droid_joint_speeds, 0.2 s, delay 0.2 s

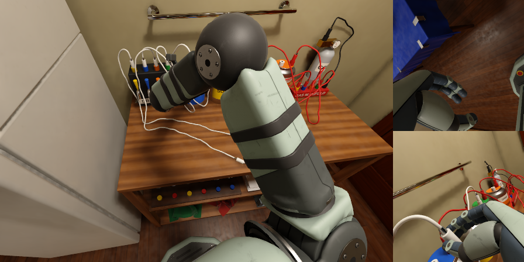R joints 138 -6 16 99 71 21 124, 633 -289 286, 97 -14 -21, -13 -99 7, 10, tips 13 26 104, 21 48 106, 5 50 104, -8 36 47. L joints 158 -2 -72 121 15 -70 8, 120 439 252, -32 -70 -63, 40 -71 58, 26, tips 13 -20 104, 20 -59 105, 5 -59 105, -8 -34 56. Torso joints 595. Base. Head -27 50. Camera 122 -34 584, 57 -30 -77, -46 -89 0

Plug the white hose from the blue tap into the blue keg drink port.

[-0.46, -0.04, -0.11, -0.43, 0.08, 0.06, 0.23, 1.00, 0.000, 0.000, 0.000, 0.000, 0.000, 0.000, 0.000, 0.000, 0.000, 0.000, 0.000, 0.000, 0.00, 0.00, -0.01, 0.00, 0.00, 0.01, -0.01, 0.67, 0.000, 0.000, 0.000, 0.000, 0.000, 0.000, 0.000, 0.000, 0.000, 0.000, 0.000, 0.000, 0.001, 0.000, 0.000, 0.00, 0.00, 0.00]
